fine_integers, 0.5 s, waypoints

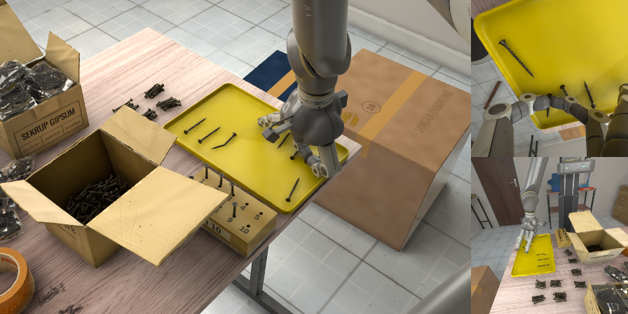R 564 -271 758, 3 -15 -99, 99 -14 5, 0, tips 0 -12 157, 30 124 157, 0 10 160, -30 124 157. Camera 107 292 1487, 54 -44 -72, -61 -79 4
56374,-27114,75764,22794,19648,-1091,0,0,-1164,15723,3034,12422,15731,0,960,15989,-3034,12422,15736

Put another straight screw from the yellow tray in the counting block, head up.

56295,-27092,76238,22792,19649,-1077,0,0,-1017,15581,3034,10998,16867,0,460,15789,-3034,11203,16707
